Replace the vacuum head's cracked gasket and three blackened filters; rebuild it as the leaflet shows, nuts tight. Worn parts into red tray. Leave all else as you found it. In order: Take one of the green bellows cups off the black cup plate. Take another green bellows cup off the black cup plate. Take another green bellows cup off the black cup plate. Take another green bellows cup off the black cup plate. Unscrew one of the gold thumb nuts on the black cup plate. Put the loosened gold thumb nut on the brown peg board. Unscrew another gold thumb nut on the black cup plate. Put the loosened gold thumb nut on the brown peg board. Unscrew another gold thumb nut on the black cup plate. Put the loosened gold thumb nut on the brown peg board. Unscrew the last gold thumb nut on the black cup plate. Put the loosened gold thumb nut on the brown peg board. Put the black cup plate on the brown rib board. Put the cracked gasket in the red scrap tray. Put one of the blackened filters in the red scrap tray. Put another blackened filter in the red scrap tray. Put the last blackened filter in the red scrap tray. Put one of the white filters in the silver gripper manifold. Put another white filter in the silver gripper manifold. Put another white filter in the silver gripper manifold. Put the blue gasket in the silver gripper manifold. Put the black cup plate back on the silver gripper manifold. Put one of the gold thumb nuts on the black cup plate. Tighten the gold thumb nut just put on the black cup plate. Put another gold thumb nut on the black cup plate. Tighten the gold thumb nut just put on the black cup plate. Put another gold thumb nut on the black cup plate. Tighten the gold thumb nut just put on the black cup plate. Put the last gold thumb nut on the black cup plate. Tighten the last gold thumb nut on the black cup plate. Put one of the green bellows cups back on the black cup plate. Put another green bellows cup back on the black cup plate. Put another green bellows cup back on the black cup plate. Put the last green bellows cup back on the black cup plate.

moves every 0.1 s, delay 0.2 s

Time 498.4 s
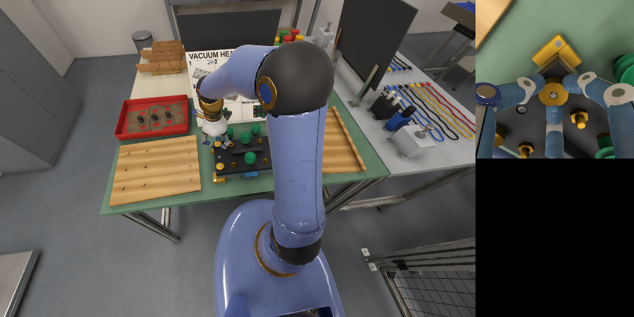C557 R481645360500600500597500525022t500481646i515509646m482510647e517538302 E491557

R500499499500558500500
R500499499500554500500
R500499499500534500500
R499499499500512500500
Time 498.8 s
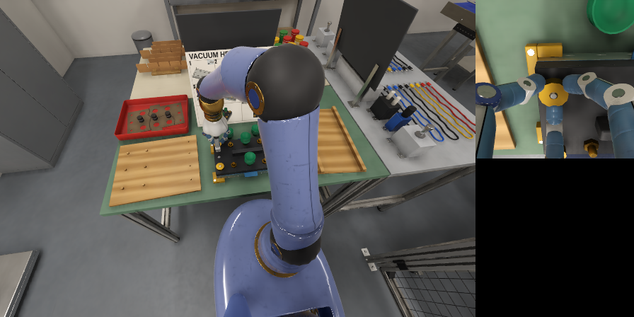C557 R481645360500600500581500442022t500481646i515509646m482510647e514538300 E491557

hold
hold
hold
hold
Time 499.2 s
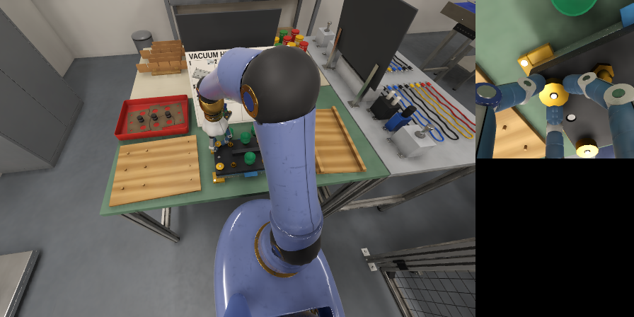C557 R481645360500600500568500426022t500481646i515509646m482510647e514538300 E491557

R500500500500500500500
hold
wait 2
R500500500500500500500
hold
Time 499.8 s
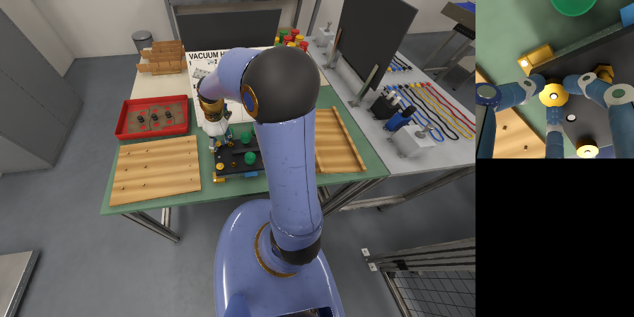C557 R481646360500600500568500426022t500481646i515509646m482510647e514538300 E491557

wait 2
R499499499500498500500t500512495i485495493m515489492
R499498499500496500500t500505498i493498497m507495497
R499498499500491500500t500499500i500499500m500501500
R499499499500484499500i501500500m499501500
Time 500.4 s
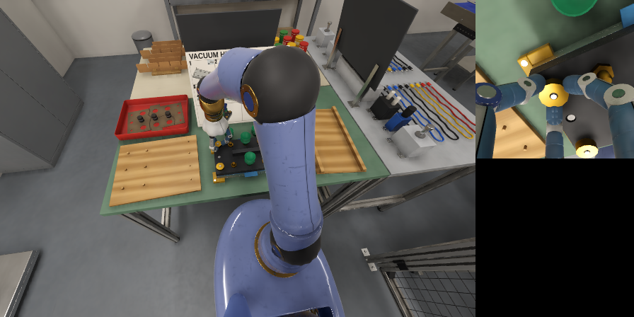C557 R481645360500600500569500428022t500481646i515509646m481510647e514538300 E491557

R499499499500467499500t500499500i501501500m499501500
R500499500500452500500t500498499i501501499m498501499
R501499500500444500500t500497499i503501499m497502499
R500500500500443500500t500495500i505502500m497502500
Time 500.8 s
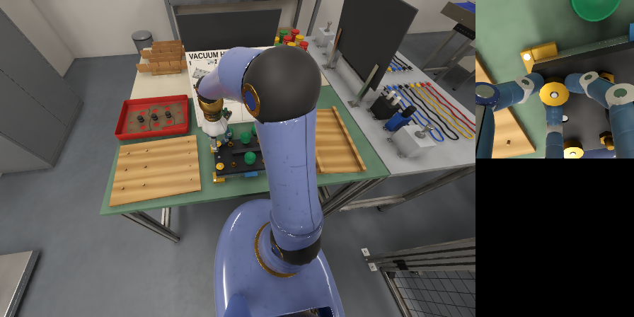C557 R481645360501600500591499458027t500479647i517511647m480511647e515538301 E491557

R500500500500444500500t500497500i505502500m498501500
R501500500500444500500
R501500500500443500500
R500500500500443500500
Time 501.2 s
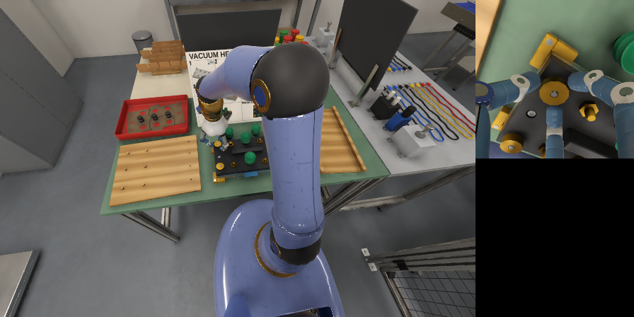C557 R481645360500600500592500540035t500474646i522513646m477513647e518538303 E491557

R500500500500444499500
R500500500500443499500
R500500500500443500500e511502507
R501500500500447500500
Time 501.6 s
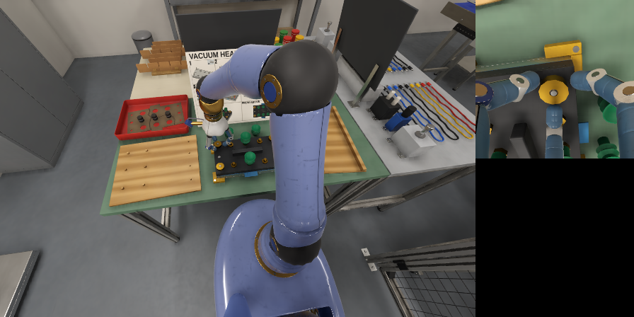C557 R481645360500600501530499595036t500474646i523513646m477513646e521538304 E491557

R501500500500467500500
hold
hold
hold
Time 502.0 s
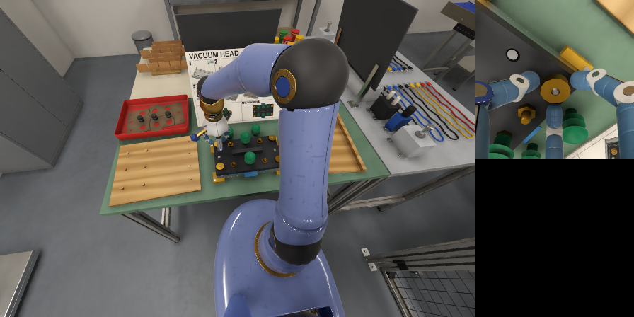C557 R481645360500600501469499595036t500474646i523513646m477513646e524538306 E491557

Rt500504500i497498500m504498500
hold
Rt500504500i497498500m504498500
Rt500504500i496498500m504498500
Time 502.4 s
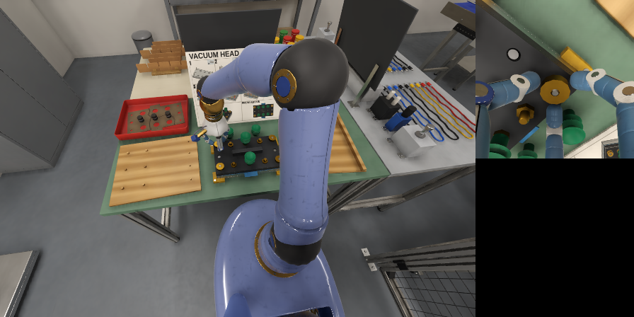C557 R481645360500600501470499595031t500477646i521512646m479512647e524538306 E491557

Rt500504500m504498500
Rt500499500i496498500m504498500
Rt500501500i500499500m501500500
Rt500511495i486492493m514492493
Rt500523488i474485483m526485482
Rt500530482i466480473m534481472
R500499501500506500500t500528483m533482474
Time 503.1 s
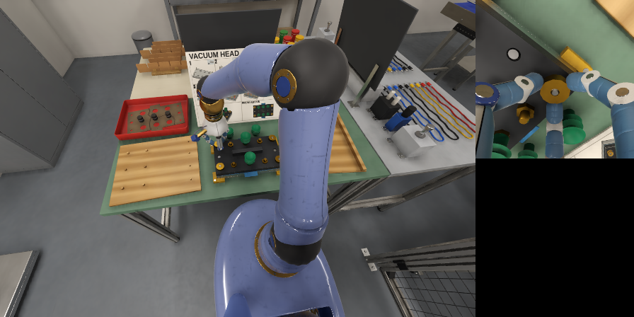C557 R481645360500600501470499595023t500480646i518510646m484509646e524538306 E491557

R500499501500518500500t500527484m532483475
R499498500500526500500
R499498500500529500500m531483476
R499499501500529500500
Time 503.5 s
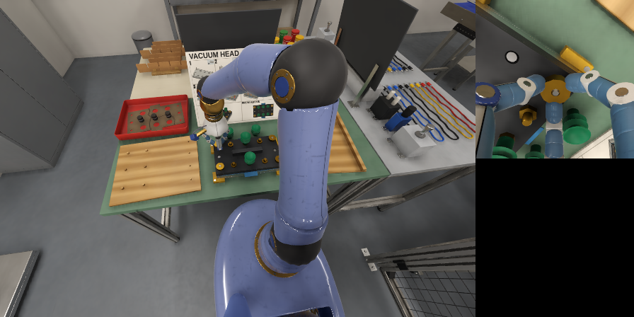C557 R481645360500600500487500599021t500481646i518510646m485508645e523538305 E491557

R499498501500529500500
R499498501501529500500
R499498501501529500500
R499498501500529501500
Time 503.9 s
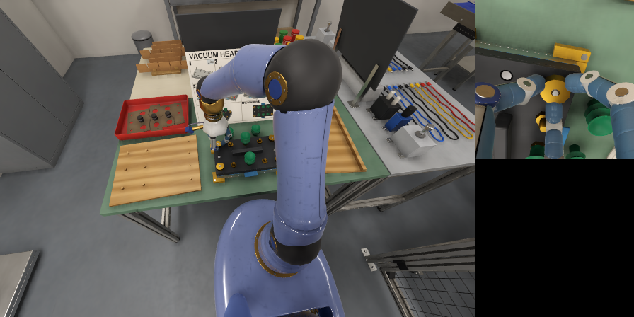C557 R481645360500600500529500596021t500481646i517510646m485507645e521538304 E491557

R499498502500529501500
R499498502501529500500
R499498502501529500500
R499498502500529500500
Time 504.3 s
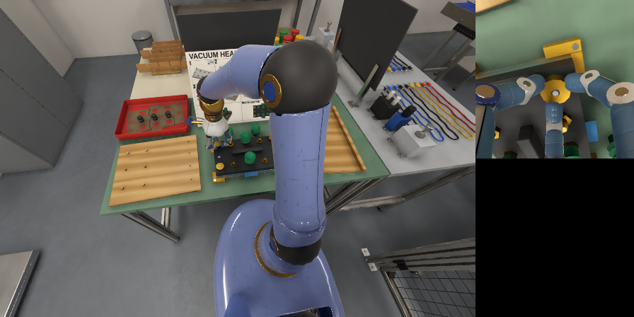C557 R481645360500600500567500574021t500481646i518509646m485508645e519538303 E491557

R500498502500529500500i465483475
R499498503501525500500
R499498504501518500500i463486474m527479477
R500498504501513500500
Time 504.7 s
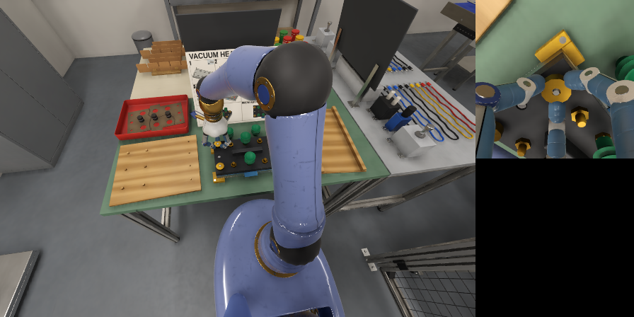C557 R481645359501600499591500541021t500481646i521506646m488511645e518538303 E491557

R500498503500511500500i461488474m525476477
R501498501500510500500t501527484m527475475
R501498501501510500500t501527484i464491476m527474475
R501498501501514500500
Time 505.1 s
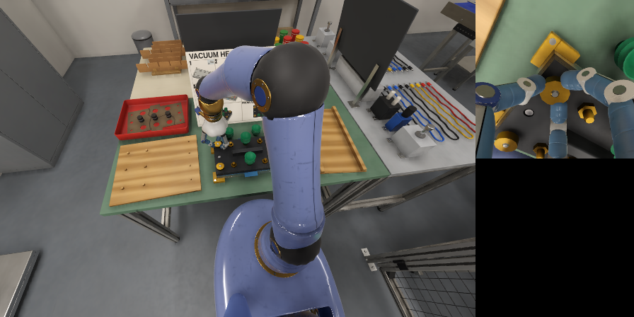C557 R481645360501600499597500524021t500481646i518504645m487513646e517538302 E491557

R501498501500522500500t501527484i463494476m526472474
R501498501500524500500
R501498500500517500500t501527484i462497476m524468474
R501498500501512500500t501527484i462499476m523466474
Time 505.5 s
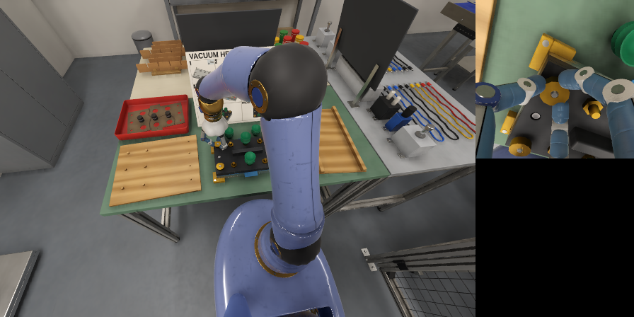C557 R481645360501600499600499499021t500482645i518501645m489515645e516538302 E491557

R502498500501511500500t501527484i461500476m522464473
R500500500500500500500
Rt501527484i461502476m521463473
Rt501527484i461503477m521462473
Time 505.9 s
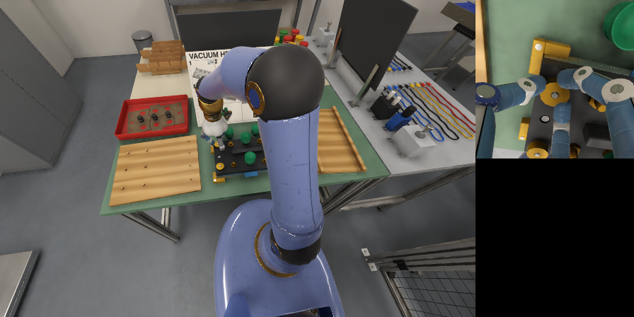C557 R481646360500600500599500483021t500482645i518501644m489516645e515538302 E491557

Rt501527484m521461472
R501499499t502527484i461503477
Rt501524486i463501478m522463473
R501499499500500500500t501512494i482498491m514482489
R500499499500499500500t500499500i500500501m500500501
R500500499500499500500i501501500m499501500
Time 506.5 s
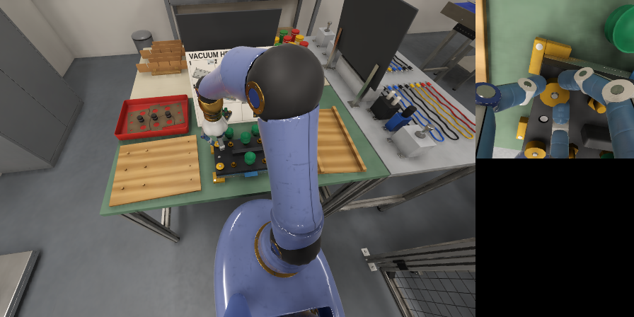C557 R481646360500600499599500488021t500482645i518502645m488515646e515538302 E491557

R500500500500499500500t500499500m498501500
R500500500500499500500t500499499i500502499m497500499
R501499500t500497500i502503500m496501500
R501492500t500489500i509509500m488503500
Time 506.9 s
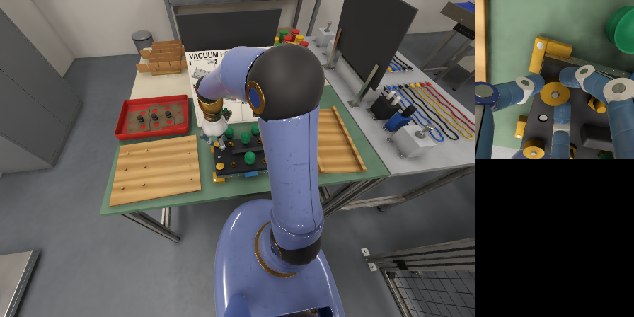C557 R481645360500600499600499491026t500479646i521502645m487517646e515538302 E491557

R501482500t500488501i511512501m487501501
R505476509500493500500t500492501i507512501m490499501
R512474522500483500500i502507501m494498501
R520483536500474500500
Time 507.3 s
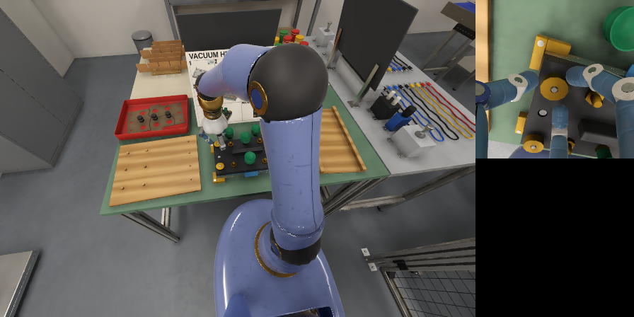C557 R481640361500600500600500492045t500469646i528511646m476518646e517537300 E491557

R525496545500467500500
R521510538500470500500i499500500
R511520520501479500500
R505517507501488500500
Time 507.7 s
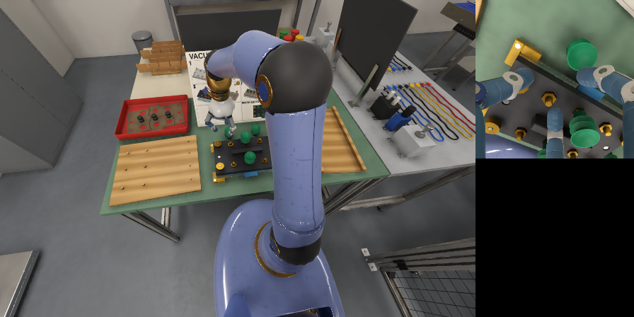C557 R490635376500600499595500532049t500468647i529516646m472517647e520541309 E491557

R501508502
R500502500
hold
hold
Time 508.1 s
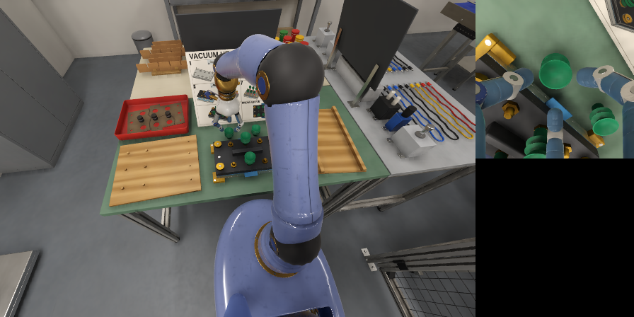C557 R492641380500600500589500546049t500468647i528516646m472517647e520542312 E491557

R500504501
R499511502
R499516501
R499518500
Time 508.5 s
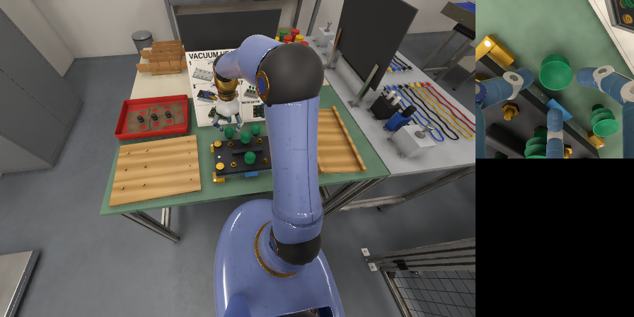C557 R492642380500600500589500546049t500468647i528516646m472517647e519543313 E491557

R499517500
R500514501
R500509500
R500504500
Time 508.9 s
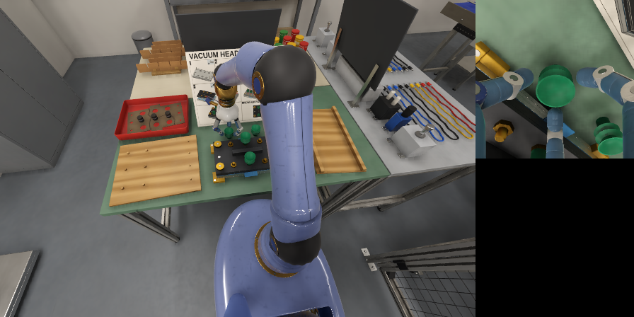C557 R491650380500600500589500546049t500468647i528516646m472517647e518545316 E491557

hold
hold
Rt500504500i497499500m504497500
Rt500505500i496498500m505497500
Rt500505500m505497500
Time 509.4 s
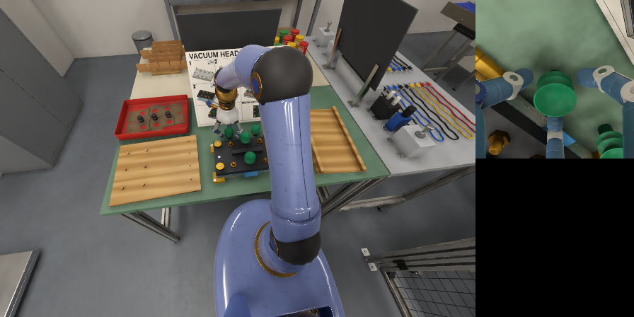C557 R491652380500600500589500546048t500469647i528516646m473516647e518546316 E491557

Rt500505500i497498501m505497500
Rt500505500i496498500m505497500
Rt500505500i496498500m505497500
Rt500501500i499499500m502499500
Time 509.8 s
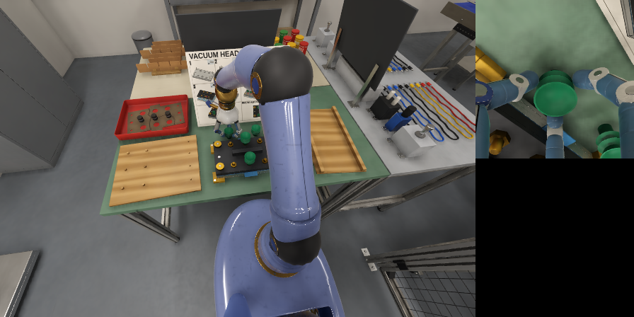C557 R491652380500600500589500546037t500474647i524514647m478513647e518546316 E491557

Rt500504498i496497498m506496497
hold
hold
Ri496498499m504497498
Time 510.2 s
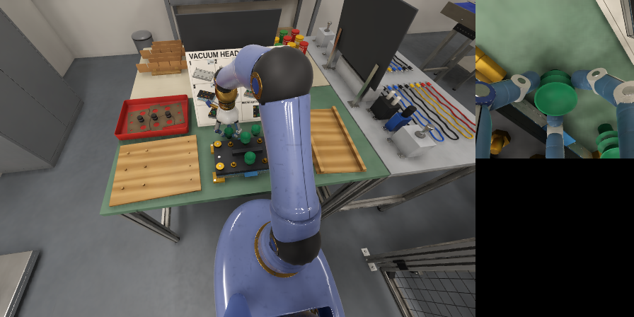C557 R491652380500600500589500546035t500475647i523513646m479513647e518546316 E491557

hold
hold
R500486500
R500471499500503500500
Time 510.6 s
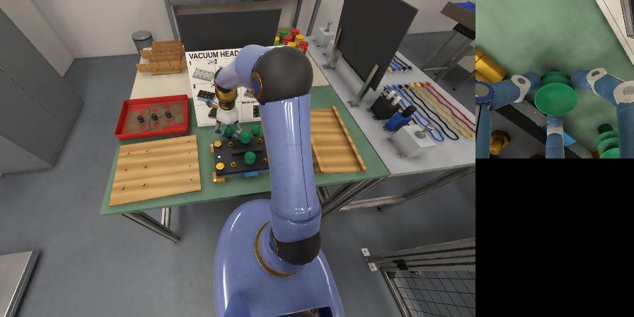C557 R491652380500600500589500546034t500475646i523513646m479513647e518546316 E491557

R501456494500510500500
R502450487500517500500
R504462470500519500500
R505482456500518500500
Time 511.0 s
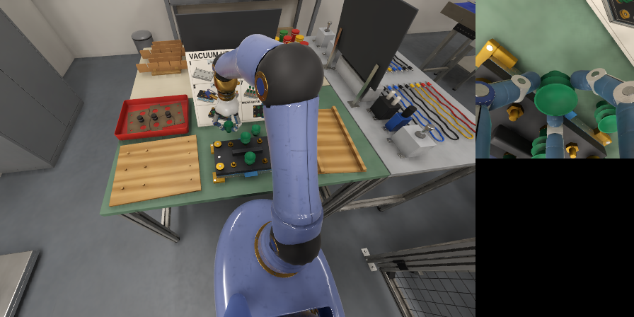C557 R491635378500600500594500533034t500475646i523513646m479512647e520540308 E491557

R505496459499513500500
R504502471499507500500
R502503485
hold
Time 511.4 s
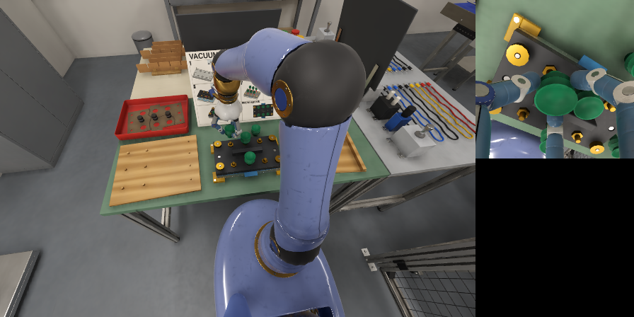C557 R493631362499600501599500514034t500475646i523513647m479512647e523533293 E491557

hold
hold
R500509500
R499516501
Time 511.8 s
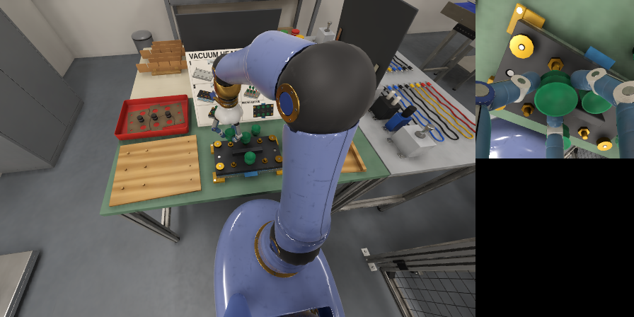C557 R494631360500600500599500514035t500475646i523513647m479513647e523533293 E491557

R499512501
hold
R501500500
hold
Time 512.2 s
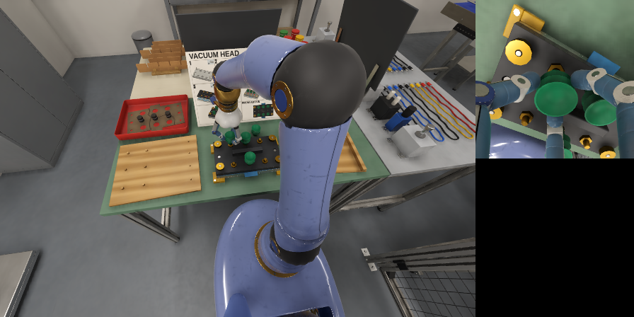C557 R493636361500600500599500514035t500475646i523513647m478513647e523534295 E491557

hold
R500502500
R500504500
R500505500
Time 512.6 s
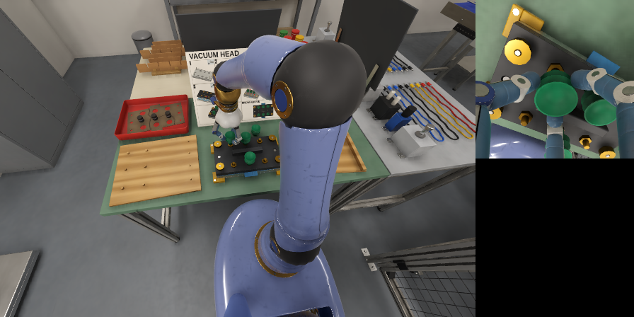C557 R493636361500600500599500514035t500475646i523513647m478513647e523534295 E491557

R500504500
R500504500
R500505500
hold
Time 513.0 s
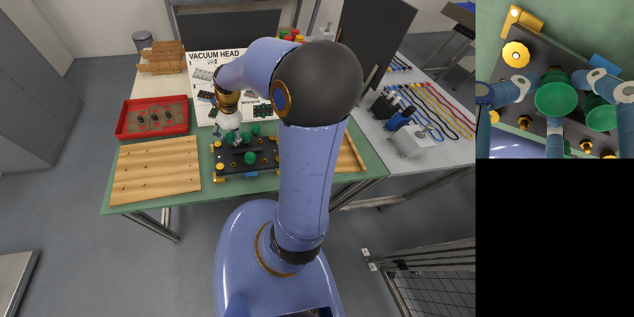C557 R493638361500600500599500514035t500475646i523513647m478513647e522534296 E491557

hold
hold
Rt500505498i493497497m507495497
Rt500512496i484492493m515490493
Rt500520491i475486486m524485486
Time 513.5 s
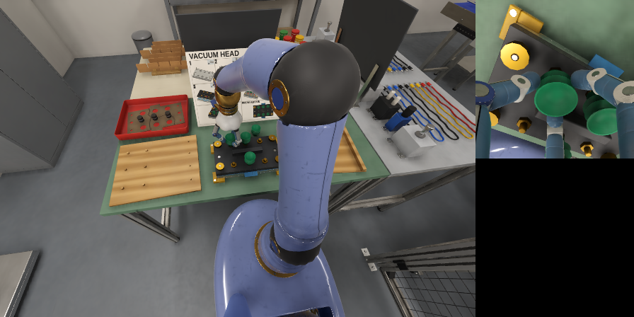C557 R493639361500600500599500514035t500475646i523513647m478513647e522534296 E491557

Rt500523489i473484484m528483483
R500500500t500522489
R500502500m528484483
R500504500
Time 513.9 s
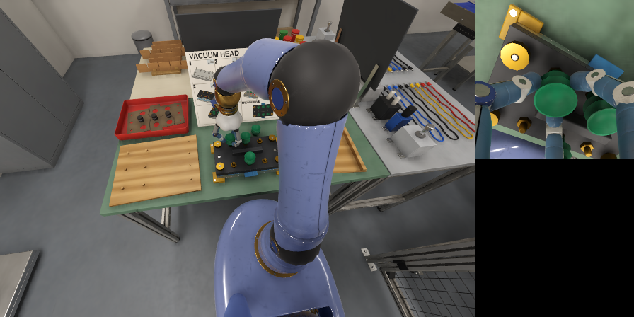C557 R493639361500600500599500514032t500477646i522513646m479512646e522534296 E491557

R500505500
R500507500t500524488i471482482m532482480
R500509500t500527485i468481478m535481476
R500511500t500529483i465479474m537479472
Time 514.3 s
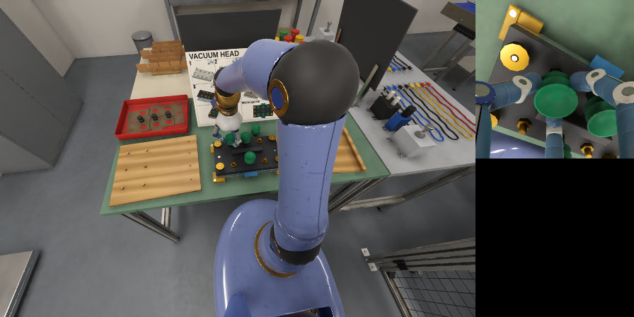C557 R493640361500600501599500514032t500477646i521513645m479512646e522535297 E491557

R500512500
R501514500i465479475m537479473
R500500501
hold
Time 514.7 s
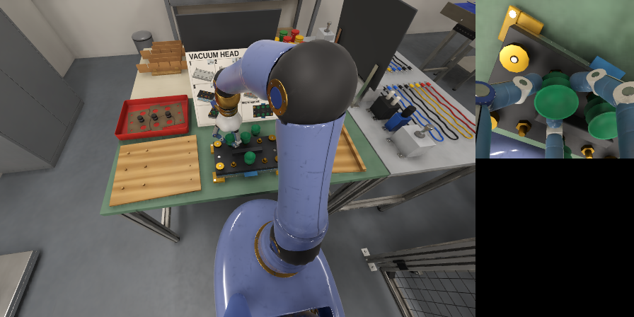C557 R493640361499600501599500514031t500478645i521513645m479512645e521535298 E491557

hold
R500501500
hold
hold
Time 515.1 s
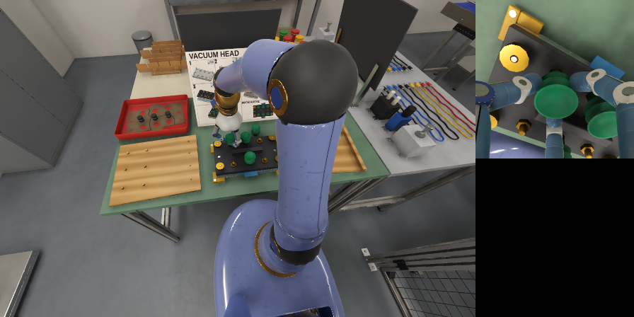C557 R493640361500600500599500514031t500477645i521513645m479512646e522535297 E491557

R500501500500499500500t500522489i472483483m530483481
R500501500500498500500t500508497i490494496m511494496
R500501500500497500500t500499500i500500501m500500501
R500502500500497500500t500499500i501500500m499501500
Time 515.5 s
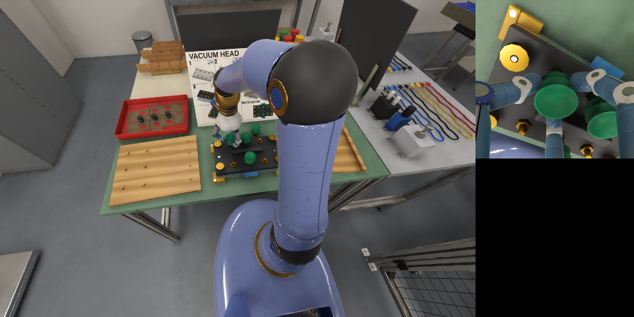C557 R493640361500600500599500515032t500477645i521513645m478511646e522535297 E491557

R500501500t500499500i501500500
Rt500498499i502500499m499501499
R501499499t500495500i504502500m496503500
R501497500t500493501i506503501m495504500
R500489500
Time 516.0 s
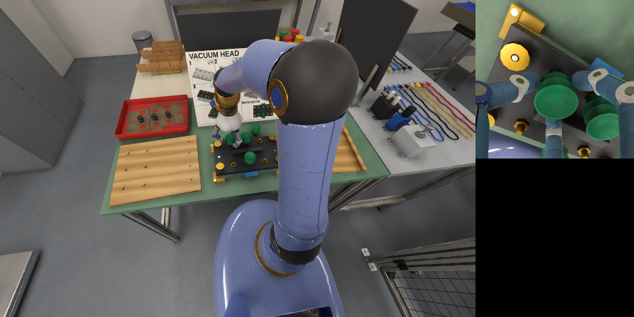C557 R493640361500600500598500518038t500474645i524514646m476513646e522535297 E491557

R501481501i502501501
R509477507500498500500
R518477516500496500500
R529485526499493499500t500499500
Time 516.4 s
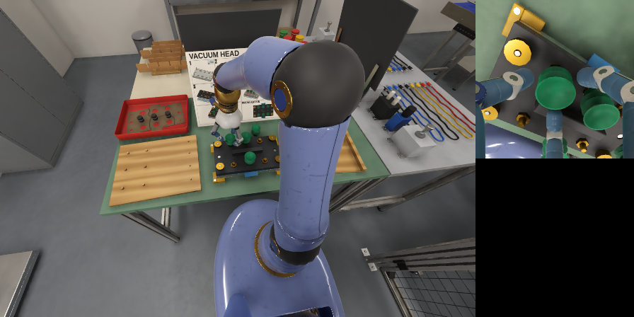C557 R494634361500600501598500518049t500468646i529517647m471516646e523534294 E491557

R539494533499490499500
R543500537500488500500
R541504535501488500500
R533515528501489500500
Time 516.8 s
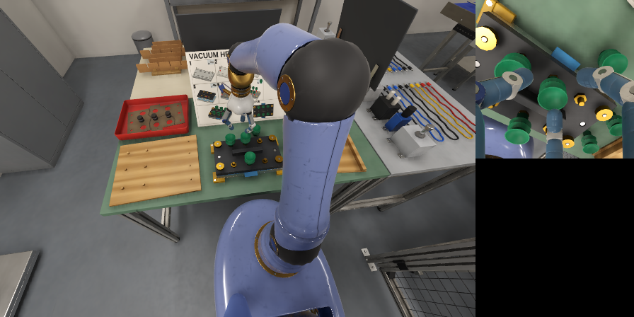C557 R508629373500600499595500530050t500467646i528517647m471517646e526536301 E491557

R524526521500490499500
R512528511500493499500
R504523503501496500500
R500513499
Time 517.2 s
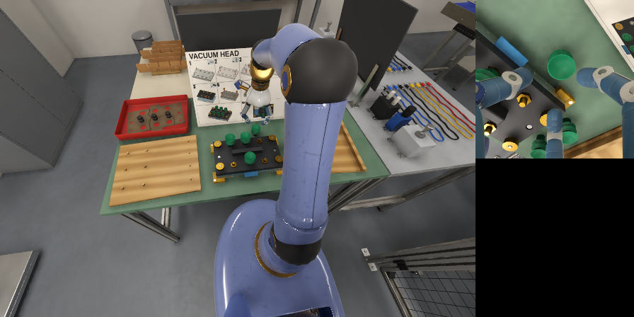C557 R521637384500600499589500545050t500467646i528517647m471517646e528541311 E491557

R500504499
hold
hold
R498510501
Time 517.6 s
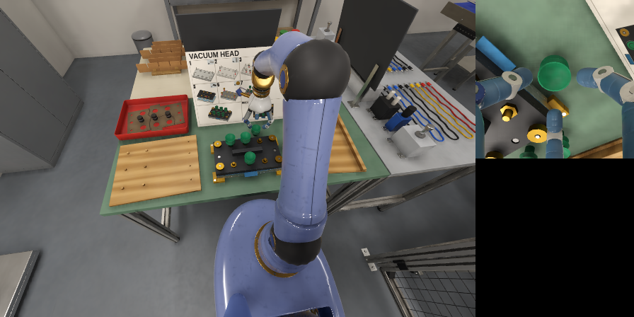C557 R521642384500600500588500547050t500467646i528517647m471517646e528541312 E491557

R497520501t500501500m501500500
R498524501
R500521500
R500513499
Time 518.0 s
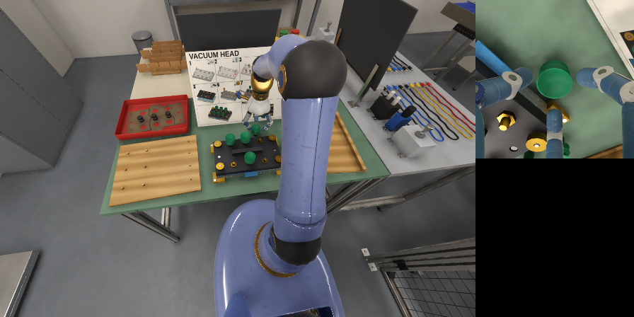C557 R521647385500600500588500547050t500467646i528517647m471517646e528543315 E491557

hold
hold
hold
Rt500502500i497498500m502499500
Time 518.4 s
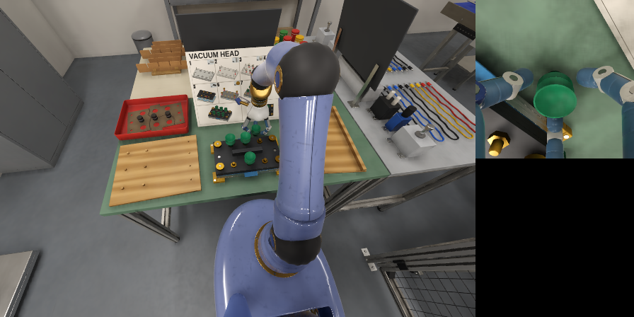C557 R520652385500600500588500547049t500468646i528517647m472517646e528544316 E491557

Rt500504500i496497500m504498500
Ri496497500
Rt500504500i495497500m504498500
Rt500504500i495497500m504497500
Rt500504500i495497500
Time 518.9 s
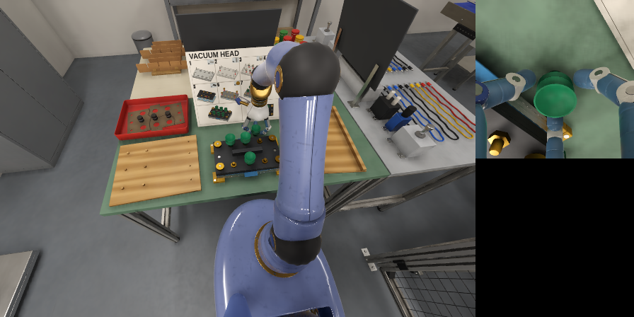C557 R520652385500600500588500547041t500471646i525514647m475515646e528544316 E491557

Rt500504500i499500499m499500500
Rt500501500i497498499m502499499
Rt500502499i495497498m505497498
Rm506497498
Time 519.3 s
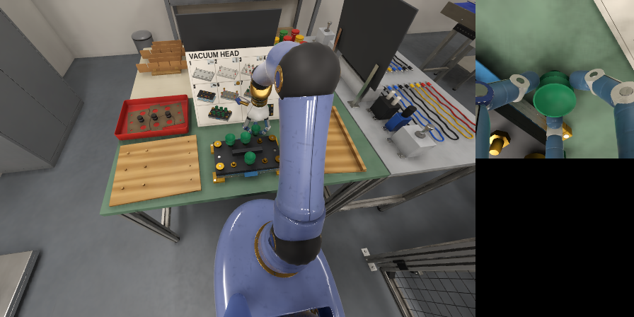C557 R520652385500600500588500547036t500475647i522513647m476514647e528544316 E491557

Rt500503499i495497498
hold
hold
R500486500500498500500
R501471499500494500500
